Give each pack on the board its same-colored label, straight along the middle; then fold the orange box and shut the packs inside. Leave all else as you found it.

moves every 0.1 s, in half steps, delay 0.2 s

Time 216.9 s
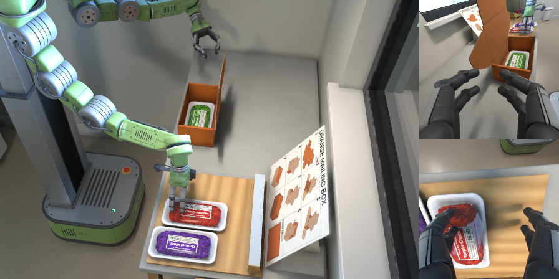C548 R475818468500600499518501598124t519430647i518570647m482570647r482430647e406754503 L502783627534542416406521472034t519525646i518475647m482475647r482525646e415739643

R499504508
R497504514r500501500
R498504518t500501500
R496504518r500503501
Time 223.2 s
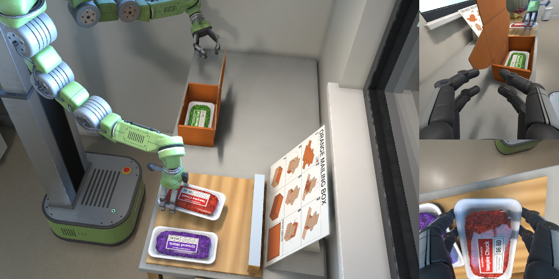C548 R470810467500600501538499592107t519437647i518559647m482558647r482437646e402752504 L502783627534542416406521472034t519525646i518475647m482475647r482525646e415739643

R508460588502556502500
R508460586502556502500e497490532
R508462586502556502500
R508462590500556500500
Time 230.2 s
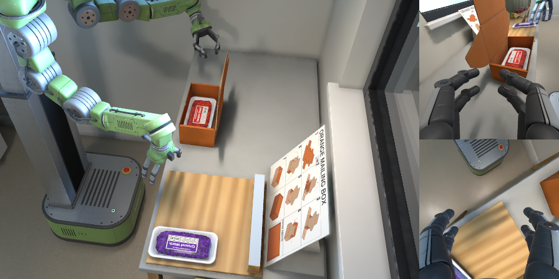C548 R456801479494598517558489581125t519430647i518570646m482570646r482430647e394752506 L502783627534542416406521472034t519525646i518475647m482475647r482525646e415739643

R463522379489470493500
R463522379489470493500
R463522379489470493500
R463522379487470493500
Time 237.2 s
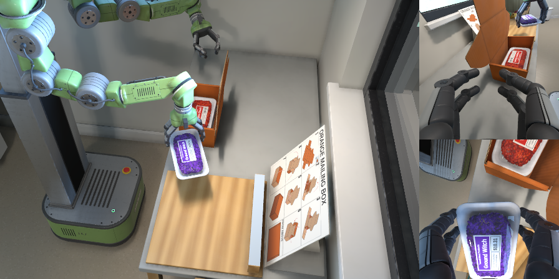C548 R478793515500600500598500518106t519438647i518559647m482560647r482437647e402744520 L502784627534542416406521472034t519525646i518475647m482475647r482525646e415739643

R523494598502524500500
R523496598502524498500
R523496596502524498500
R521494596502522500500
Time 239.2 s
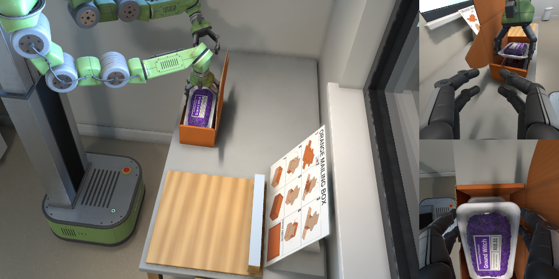C548 R495799579505596527598500483106t519438647i518559647m482560647r482437647e417737540 L502784627534542416406521472034t519525646i518475647m482475647r482525646e415739643

Rt500510502i500484502m500483502r500519503
Rt500501500i500500501m500500501r500501500
R496500498t500499500i500501500m500501500r500499500
Rt500498500i500501500m500501500r500498500
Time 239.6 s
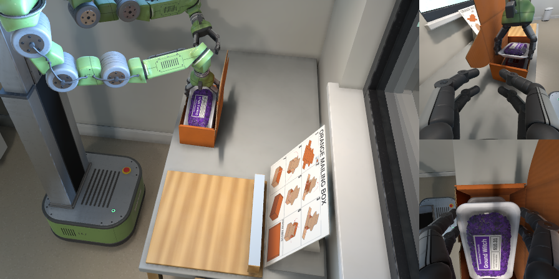C548 R495799579505596527599500483108t519437647i518560647m482562647r482436647e417737540 L502784627534542416406521472034t519525646i518475647m482475647r482525646e415739643

Rt500498500i500501500m500501500r500498500
Rt500498500i500502500m500502500r500497500
Rt500495500i500507500m500507500r500493500
Rm500508500r500492500
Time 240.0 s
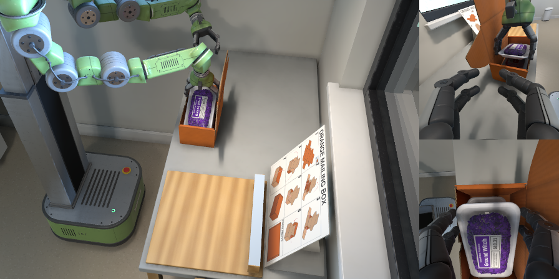C548 R495799579505596527598500483112t519435647i518562647m482563647r482435647e417737540 L502784627534542416406521472034t519525646i518475647m482475647r482525646e415739643

Ri500505500m500508499r500493500
Rm500506499r500499500
Rt500500499r500503500
Rm500505498r500504500
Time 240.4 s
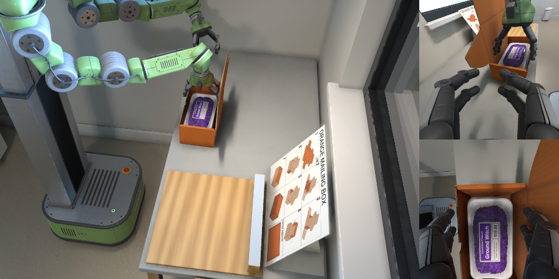C548 R494799579505596527599500483124t519430647i518569647m482569647r482426646e417738540 L502783627534542416406521472034t519525646i518475647m482475647r482525646e415739643

Rm500504498
hold
hold
R490472499t500506500i500496499m500497499r500505500
R478446496502500500500t500511500i500490499m500490499r500511500
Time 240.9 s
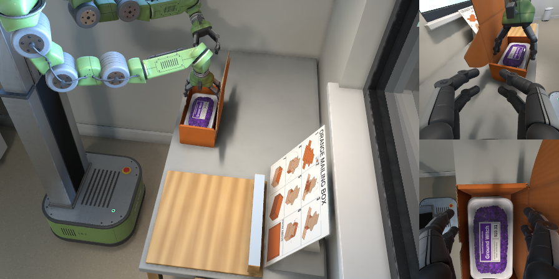C548 R495799579505596527598500483124t519430646i518570647m482571647r482430647e417737540 L502784627534542416406521472034t519525646i518475647m482475647r482525646e415739643

R468436475508500497500t500511500i500489499m500488500r500512500
R463446449516502497500t500508500i500488500m500488500r500511500
R463456421522506496500t500505500i500488500m500487500r500511500
R463464407526506496500t500504500i500487500m500487500r500512500
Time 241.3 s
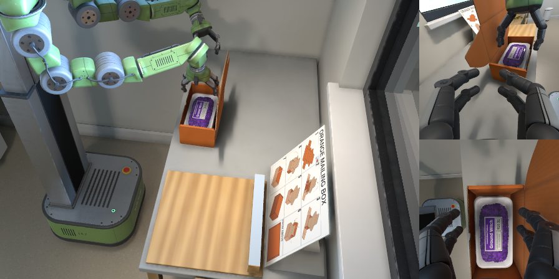C548 R490788575508594532598498482100t519442646i518558646m482559646r482443647e410737536 L502784627534542416406521472034t519525646i518475647m482475647r482525646e415739643

R463470399528506495500t500505500i500488500m500487500r500511500
R465470399528506495500t500507500i500488500m500487500r500512500
R467470401530508495500t500508500i500488500m500488500r500512500
R469466400531508493500t500509500i500488500m500488500r500512500
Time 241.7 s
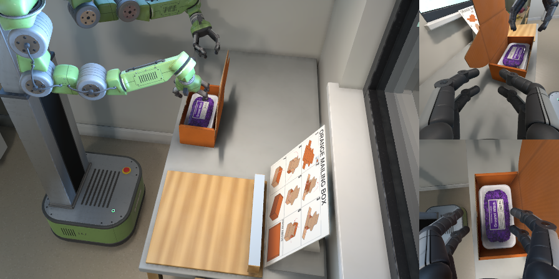C548 R483781556514586548597498477078t519449647i518543646m482543646r482456647e398740525 L502783627534542416406521472034t519525646i518475647m482475647r482525646e415739643

R479460402535508493500t500509500i500488500m500488500r500512500
R495450406541510490500t500509500i500490500m500489500r500511500e496498456
R516442416547512490500t500511500i500495500m500495500r500505500e514494455
R532436429551512487500t500512500i500496500m500496500r500504500e526492453
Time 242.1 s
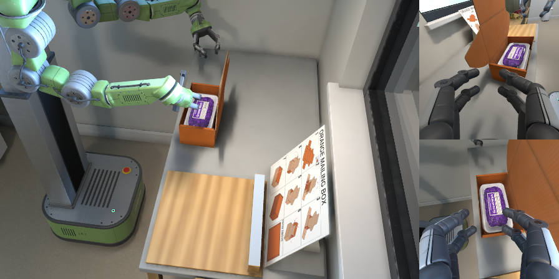C548 R479772537523571567595498470053t519460647i518529647m482529646r482471647e392740517 L502783627534542416406521472034t519525646i518475647m482475647r482525646e415739643

R545430440555512487500t500512500e534488453
R550432449553514487500t500504499i500491498m500491498r500510498e538490456
R557444465543512490500t500501500i500499500m500499500r500501500e541490464
R560462480529508491500t500504499i500496499m500496499r500504499e546492472 Le502500500
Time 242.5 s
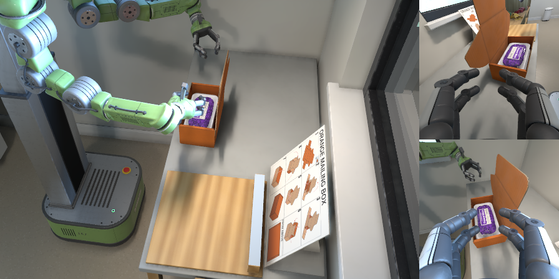C548 R488758525534540585592503462035t519473646i518524646m482524646r482476647e398738507 L502784627534542416406521472034t519525646i518475647m482475647r482525646e415739643

R560478496516506495500t500502501i500504501m500503501r500497501
R555490507i500503501m500503501
R535498509
Rr500498500
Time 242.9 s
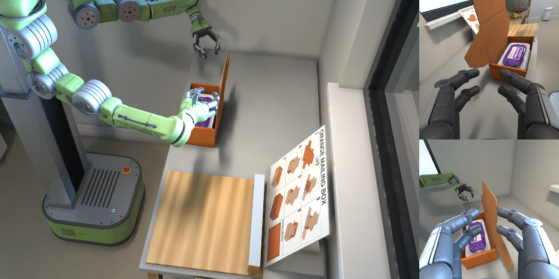C548 R501752523539526589591505459033t519475647i518524646m482523646r482477647e407736503 L502783627534542416406521472034t519525646i518475647m482475647r482525646e415739643

hold
R494500501500500500500
R496500500
hold
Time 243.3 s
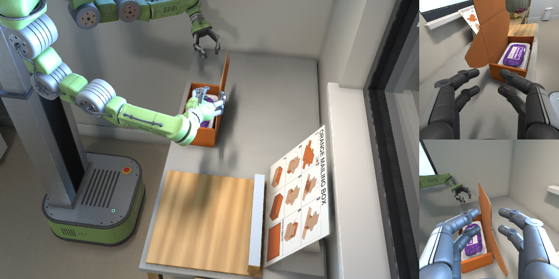C548 R502752524539526588591505458035t519474647i518525647m482525647r482475647e408735503 L502783627534542416406521472034t519525646i518475647m482475647r482525646e415739643

hold
hold
hold
R498500498
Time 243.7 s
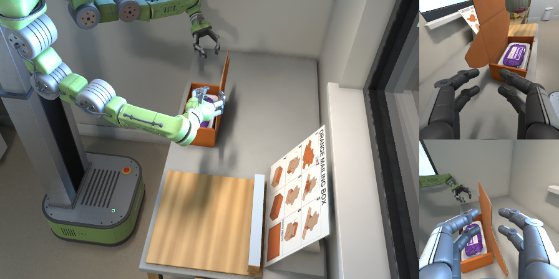C548 R503753524539526588591505459035t519474647i518525647m482525647r482475647e409735503 L502784627534542416406521472034t519525646i518475647m482475647r482525646e415739643

hold
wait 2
R504504518e503492508 Le504488502
R509508535500500498500
R512512545
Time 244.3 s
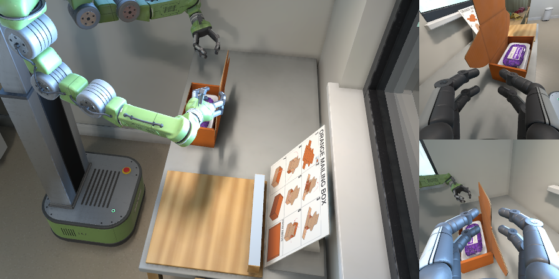C548 R503753524539526588591505458035t519474647i518525647m482525647r482475647e409735503 L502784627534542416406521472034t519525646i518475647m482475647r482525646e415739643

R514514543498502498500
R516510543
R514510539500500498500
R506504524500500498500
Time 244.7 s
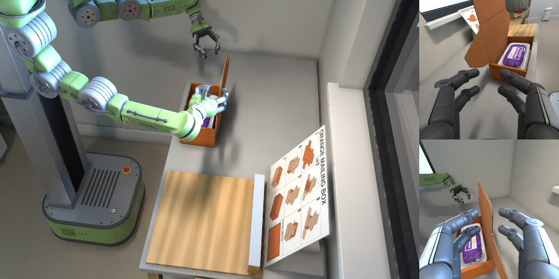C548 R506756532540526588591504458035t519474647i518525647m482525647r482475647e410736507 L502783627534542416406521472034t519525646i518475647m482475647r482525646e415738643

R501500508
hold
hold
hold
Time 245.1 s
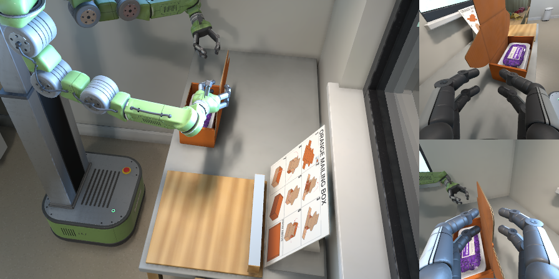C548 R508757537540526588591503458035t519474647i518525647m482525647r482475647e410737508 L502783627534542416406521472034t519525646i518475647m482475647r482525646e415738643

hold
hold
R496496498
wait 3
Rt500506500i500495500m500495500r500505500
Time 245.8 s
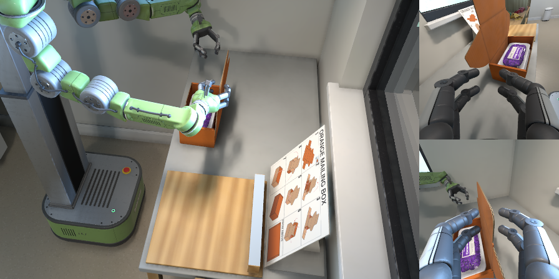C548 R508756537540526588591503458035t519474647i518525647m482525647r482475647e410737508 L502783627534542416406521472034t519525646i518475647m482475647r482525646e415738643

hold
Rt500506500i500495500m500495500r500505500
Rt500506500i500495500m500495500r500505500
Rt500506500i500495500m500495500r500505500
Rt500506500i500495500m500495500r500505500
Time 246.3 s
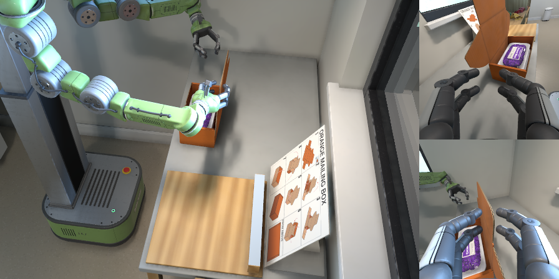C548 R508756537540526588591503458021t519482647i518519647m482519647r482480647e410737508 L502783627534542416406521472034t519525646i518475647m482475647r482525646e415738643

Rt500506500i500494500m500495500r500505500
Rt500506500i500494500m500495500r500505500
Rt500506500i500494500m500495500r500505500
Rt500506500i500494500m500494500r500505500
